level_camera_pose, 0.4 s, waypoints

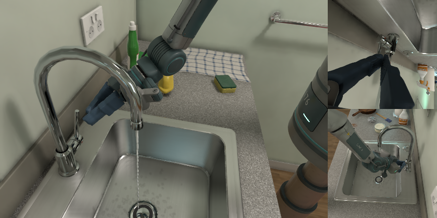R -162 386 418, -74 57 -34, 41 -1 -91, 1. Camera 519, 4 64 77, 100 -7 0
R460597354426557466541499409001

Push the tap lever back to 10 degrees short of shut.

R475586360425557466541500409080
